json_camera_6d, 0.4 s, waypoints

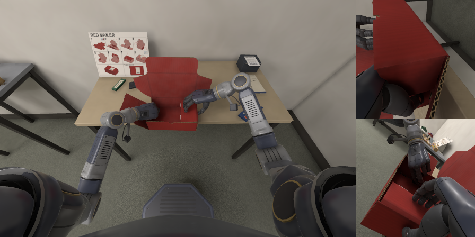R 72 -37 616, -31 54 78, -95 -22 -22, 52, tips 15 14 124, 21 80 125, 4 80 125, -13 81 122, -28 83 109. L -135 -46 677, 0 -32 95, -100 0 0, 0, tips 16 -39 124, 24 -52 125, 6 -50 123, -10 -43 56, -22 -42 51. Base. Head 0 55. Camera 1318, 0 -57 -82
{"right": {"position": [0.072, -0.037, 0.616], "rotation": [-0.050, 0.811, -0.583, -0.950, -0.218, -0.221], "gripper": 0.052, "thumb": [0.015, 0.014, 0.124], "index": [0.021, 0.080, 0.125], "middle": [0.004, 0.080, 0.125], "ring": [-0.013, 0.081, 0.122], "little": [-0.028, 0.083, 0.109]}, "left": {"position": [-0.135, -0.046, 0.677], "rotation": [-0.002, 0.948, 0.317, -1.000, -0.001, -0.005], "gripper": 0.000, "thumb": [0.016, -0.039, 0.124], "index": [0.024, -0.052, 0.125], "middle": [0.006, -0.050, 0.123], "ring": [-0.010, -0.043, 0.056], "little": [-0.022, -0.042, 0.051]}, "base": [0.000, 0.000, 0.000], "head": [-0.002, 0.961]}

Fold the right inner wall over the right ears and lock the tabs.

{"right": {"position": [0.077, -0.021, 0.629], "rotation": [-0.020, 0.788, -0.616, -0.993, -0.087, -0.079], "gripper": 0.044, "thumb": [0.015, 0.019, 0.124], "index": [0.021, 0.074, 0.125], "middle": [0.004, 0.080, 0.125], "ring": [-0.013, 0.075, 0.122], "little": [-0.028, 0.079, 0.109]}, "left": {"position": [-0.135, -0.043, 0.684], "rotation": [0.000, 0.943, 0.332, -1.000, -0.002, 0.006], "gripper": 0.000, "thumb": [0.021, -0.078, 0.102], "index": [0.019, -0.035, 0.116], "middle": [0.005, -0.034, 0.114], "ring": [-0.010, -0.043, 0.056], "little": [-0.021, -0.041, 0.051]}, "base": [0.000, 0.000, 0.001], "head": [-0.002, 0.961]}
